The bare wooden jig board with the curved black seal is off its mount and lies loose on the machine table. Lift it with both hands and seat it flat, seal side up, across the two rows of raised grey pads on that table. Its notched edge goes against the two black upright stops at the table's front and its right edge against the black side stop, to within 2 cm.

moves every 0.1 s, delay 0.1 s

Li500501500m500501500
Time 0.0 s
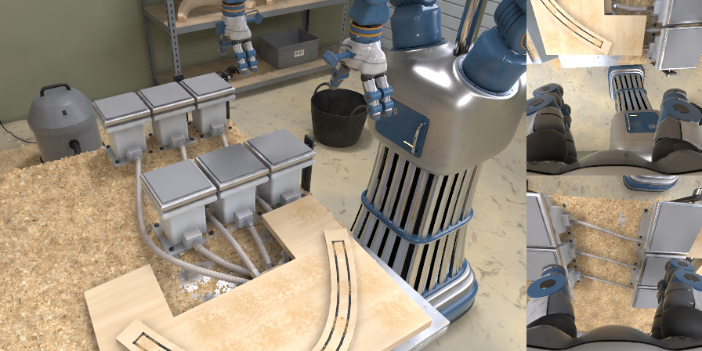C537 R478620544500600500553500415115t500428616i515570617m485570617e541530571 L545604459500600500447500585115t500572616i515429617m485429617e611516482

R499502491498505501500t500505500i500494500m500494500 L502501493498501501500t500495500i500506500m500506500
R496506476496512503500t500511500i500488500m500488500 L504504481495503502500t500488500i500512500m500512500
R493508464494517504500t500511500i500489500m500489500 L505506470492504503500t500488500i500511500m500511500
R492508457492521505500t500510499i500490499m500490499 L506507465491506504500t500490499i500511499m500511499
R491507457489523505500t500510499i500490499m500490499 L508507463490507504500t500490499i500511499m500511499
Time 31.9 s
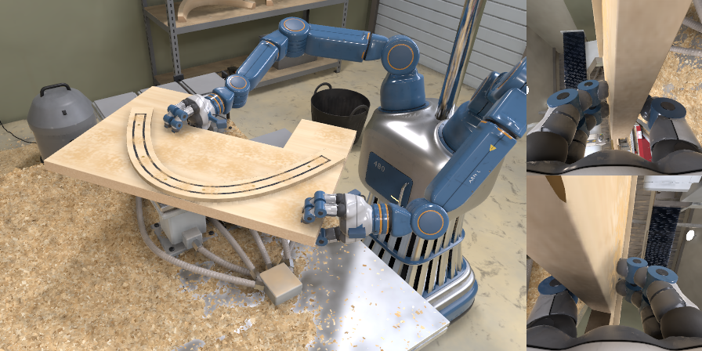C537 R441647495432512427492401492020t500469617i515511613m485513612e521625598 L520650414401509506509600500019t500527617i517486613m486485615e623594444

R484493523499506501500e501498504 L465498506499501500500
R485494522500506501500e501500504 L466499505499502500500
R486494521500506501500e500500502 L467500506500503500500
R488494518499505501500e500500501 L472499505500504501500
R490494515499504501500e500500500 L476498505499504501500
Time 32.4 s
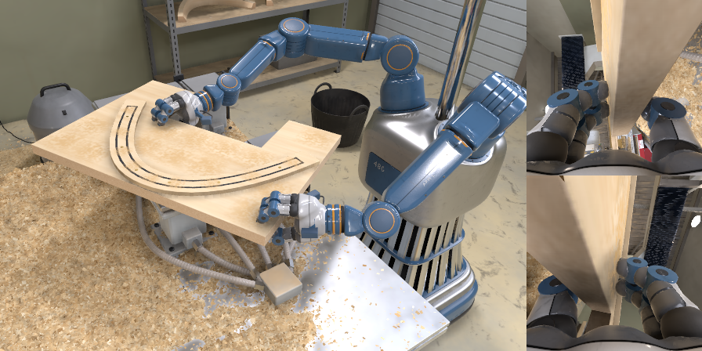C537 R431649506425512435491401492020t500469617i515511613m485513612e521626600 L500652416401510510510599499019t500527617i517486613m486485615e608605446

R493494513500504501500e500500500 L481497504499502500500
R494493512500503501500e500501501 L484496504500502500500i498505498m498508495
R496492510499502501500e501499501 L487496504500502500500
R497491508499502501500e500497499 L490496503500501501500
Re501498501 L496495501
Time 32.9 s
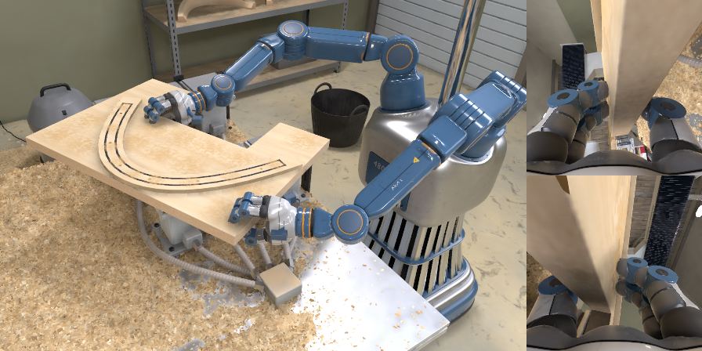C537 R424652513420511441491401493020t500469617i515511613m485513612e521628600 L486654418402511518511599499019t500527617i517486613m486485615e598616450

R503488502500500501500 L501493501
hold
hold
R506492503500501500500 L503497501499501500500
R508495505 L503500501
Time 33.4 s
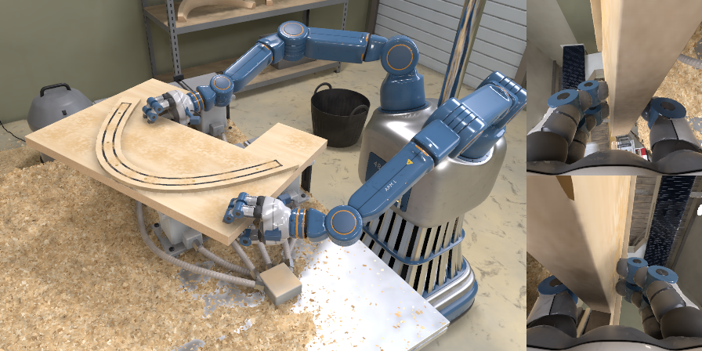C537 R423652514419511442491401493020t500469617i515511613m485513612e521629600 L484655419402510518510599499019t500527617i516486613m486485615e596618450

R510499506501501499500 L502503501500501500500
R510501507501502498500 L502504501500502501500
R509502507501502499500 L502507502500502501500
R508501505501501500500 L503506501500501501500
R506500504501501500500 L503504501
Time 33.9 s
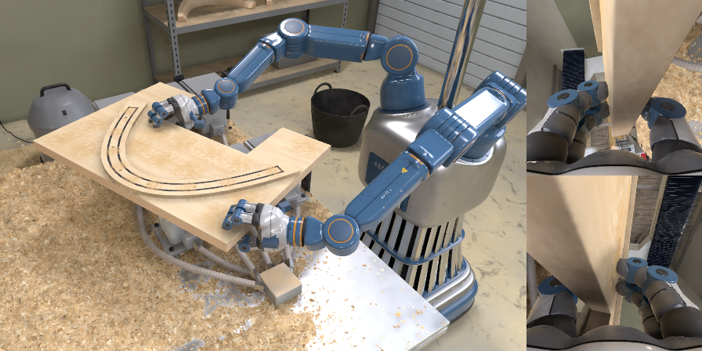C537 R426657516418515445487401492020t500469617i515511613m485513612e521627602 L483660419403510522510599498019t500527617i516486614m485485614e594625451

R505499503 L503506501500500500500t500483492i498504499m500506497
R504497502 L503504500t500494498i500502499m500502499
R504496502 L503502501t500501500i501500500m500499500
L503503501t500502500i500499499m500499500
R503496501 L503503501t500502500m500498500
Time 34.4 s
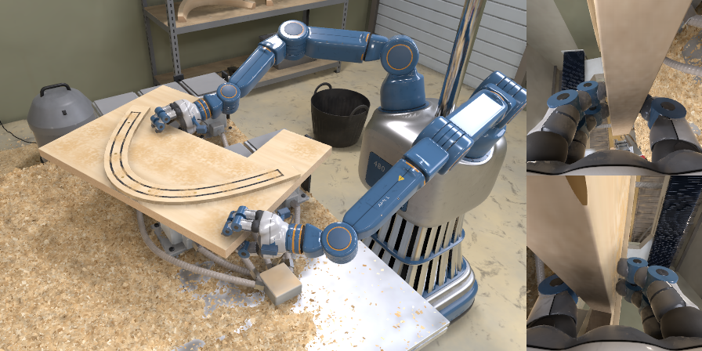C537 R427661517417516446487401491020t500469617i515511613m485513612e521629602 L483664419403510523510600498021t500528618i516485614m485484615e593630451

R503496501 Lt500502500i500498500m500498500
Lt500505499i500494500m500493500
Lt500508499i500485502m500486501
L504501500t500506499i500482502m500482501
L513499498t500503499m500487502
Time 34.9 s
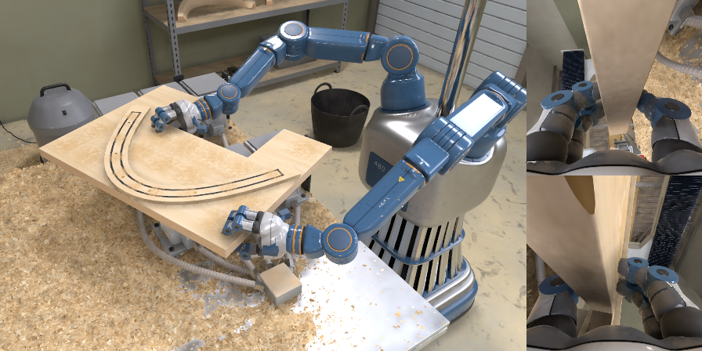C537 R427661517417516446487401491020t500470617i515512613m485513612e521629602 L483665419403510522510599498033t500533617i516478615m485477615e593630451

L524496495i500493501m500494501
L534494492i500499501
L539492492
L539486492
L537479493
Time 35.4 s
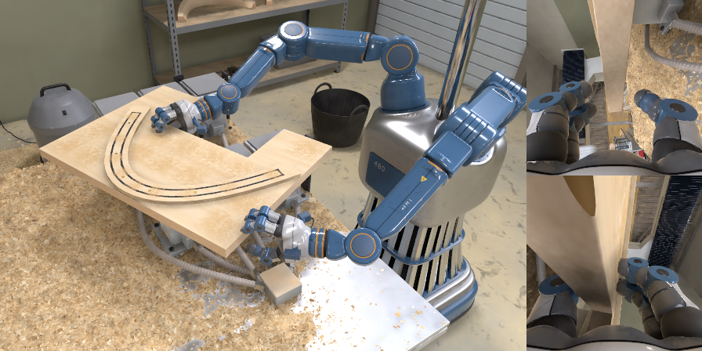C537 R427661517417516446487401491020t500470617i515512613m485513612e521629602 L496664416403510522510599498048t500536616i516466617m485466617e602619446

L530473494
L523470495
L516470497
L512474498
L508484499
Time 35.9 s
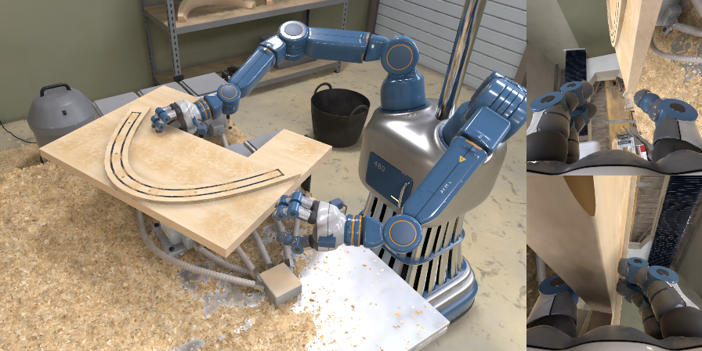C537 R427661517417516446487401491020t500470617i515512613m485513612e521629602 L510652413403510522510599498048t500536616i516466617m485466617e613604444

hold
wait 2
L502498501
hold
R503494503
R504493509500501500500
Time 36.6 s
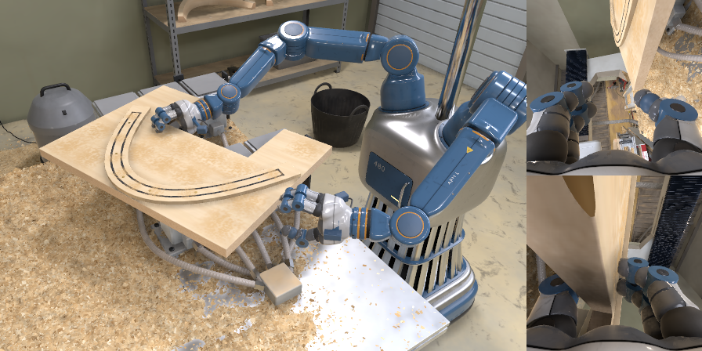C537 R427661517417516446487401491020t500470617i515512613m485513612e521629602 L512647412403510522510599498047t500536616i516466617m485466617e614601445

R504492516500502500500
R504491522500503501500
R503492529500505501500
R503492533500506501500
R504492536500507501500e507493522
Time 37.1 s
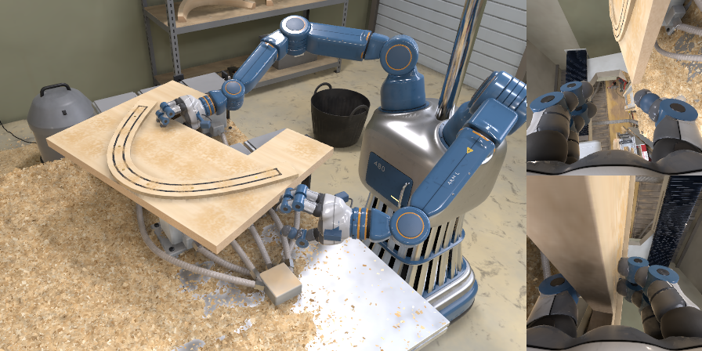C537 R429661525415516449486401492020t500470617i516512613m485513612e522627607 L512647412403510522510599498047t500536616i516466617m485466617e614601445

R504492537500507501500
R504493536500508502500
R505493536500508502500
R506492535500509502500
R506492536500511502500
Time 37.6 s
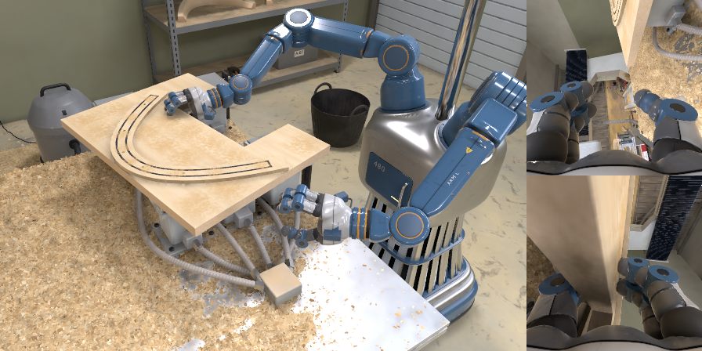C537 R431661540410515459486401494020t500470617i515512613m485513612e526625618 L511647412403510522510599498047t500536616i516466617m485466617e614601445

R505494537501513502500
R504497537501514502500e505500511
R504498534500512502500e505505512 L502498501
R504496530500508502500e506501512
R504496527501505502500e505497509
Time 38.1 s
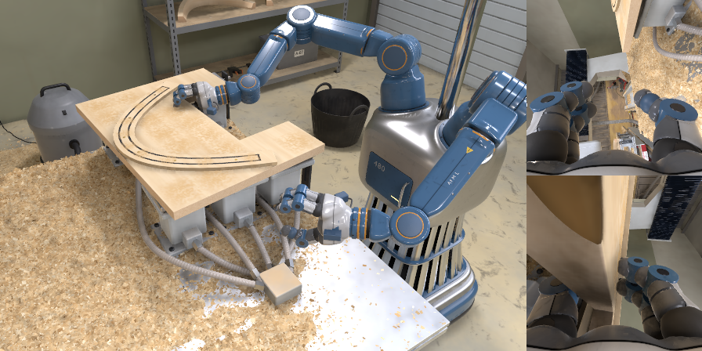C537 R434662556403513479487401498020t500470617i516512613m485513612e529624624 L512647412403510522510599498047t500536616i516466617m485466617e614601444

R503496527e506495510
R503496526e506496510
R503496523e507496511
R503496520e506497509
R503496518e505497507
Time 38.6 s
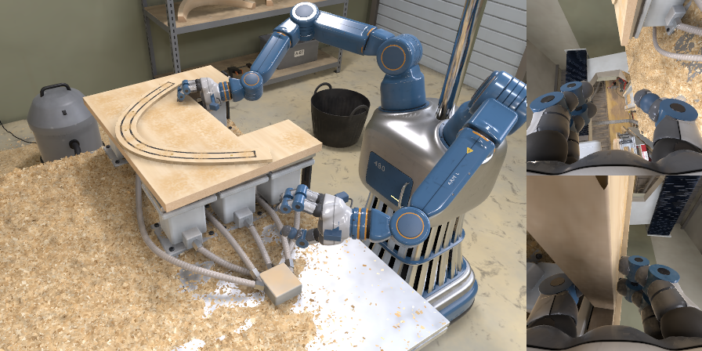C537 R436662563403512481488401498020t500471617i517513614m485513612e532623629 L512647412403510522510599498047t500536616i516466617m485466617e614601444

R504496516e505497507
R505496514e504495505
R505496512
R505497510
R504498508
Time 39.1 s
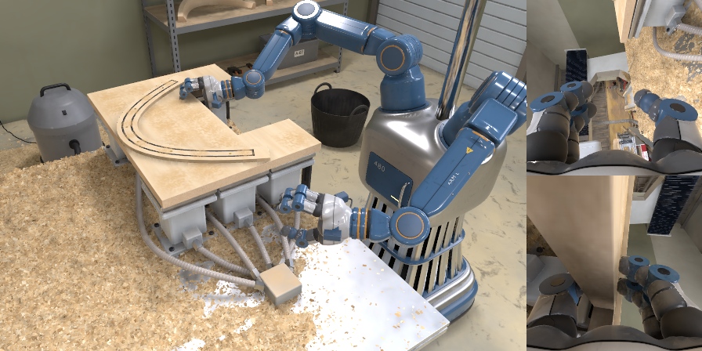C537 R437662567403512481488401498020t500471617i517513614m486513613e534622632 L512647412403510522510599498047t500536616i516466617m485466617e614601444

R502500506
R502501504i499495497
hold
hold
R501504504t500515493i499495497
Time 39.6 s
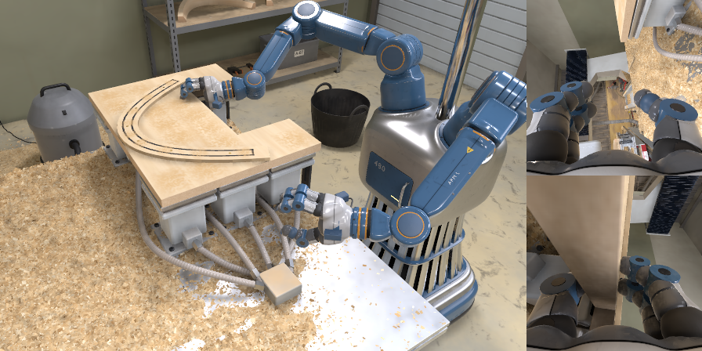C537 R437663567402511482489401498019t500472616i516514614m485514613e534623632 L512647412403510522510599498047t500536616i516466617m485466617e614601444

R501505503t500505498i500498499m500499500
Rt500499500i501500500m500501500
Rt500498500i500501500
Rt500498500i500502500m500502500
R503504503t500498500i499502500m500502500
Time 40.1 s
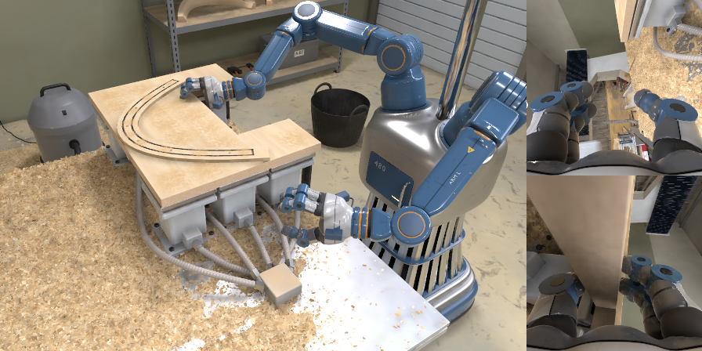C537 R437663568402511482489401498023t500470617i517516615m486516613e534623632 L512647412403510522510599498047t500536616i516466617m485466617e614601444

R513503506t500495500i499508501m500507501
R525502510t500493499i499515501m499515502
R536499512t500496499i498518501m499518503
R542495512i499513502m499513503e520486521
R542486509i499506501m500506502e521481518
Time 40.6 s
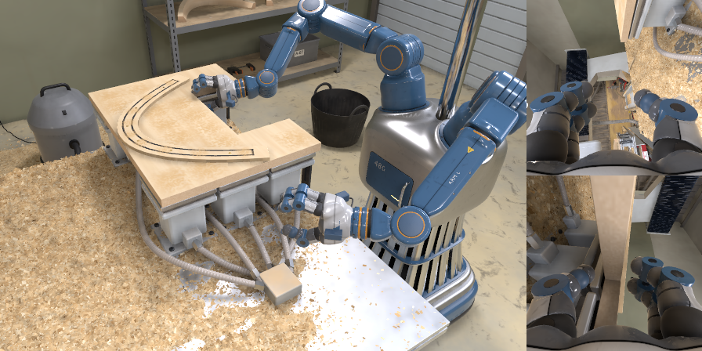C537 R449663572402512482488401497043t500465616i515531616m485530616e538619637 L512647412403510522510599498047t500536616i516466617m485466617e614601444

R538475507e521471512
R531464504e522462507
R523457501e522457501
R516456500e522457496
R511458498e521459492
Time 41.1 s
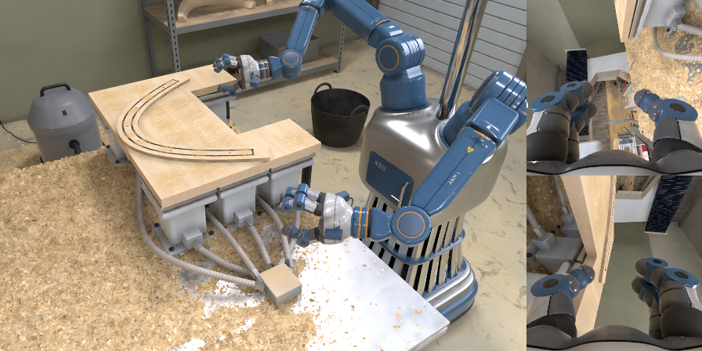C537 R466646575402512482488401497047t500465616i515534617m485534617e550603643 L512647412403510523510599498047t500536616i516466617m485466617e614601444

R508464497e519465490
R505470497e516473491
R502483498
R500494500
R500499501
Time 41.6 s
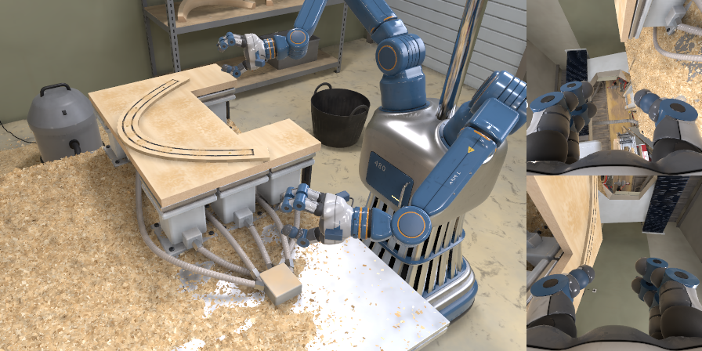C537 R469632574402512482488401497047t500465616i515534617m485534617e559586639 L512647412403510522510599498047t500536616i516466617m485466617e614601444

hold
hold
hold
hold
hold
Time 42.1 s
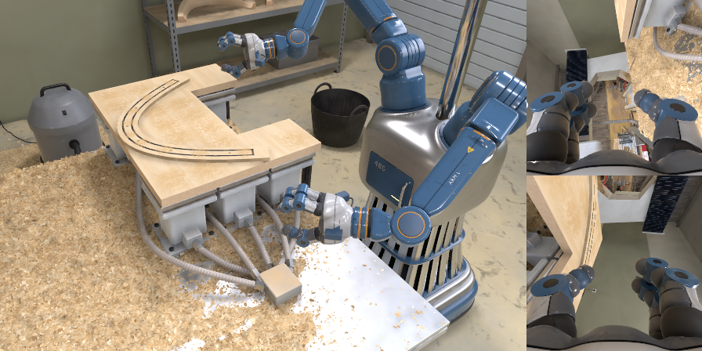C537 R469632574402512482488401497047t500465616i515534617m485534617e559586639 L512647412403510522510599498047t500536616i516466617m485466617e614601444

hold
hold
hold
hold
hold
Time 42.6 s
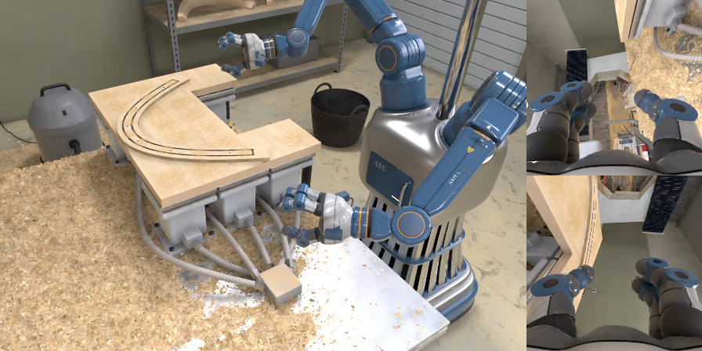C537 R469632574402512482488401497047t500465616i515534617m485534617e559586639 L512647412403510522510599498047t500536616i516466617m485466617e614601444

done
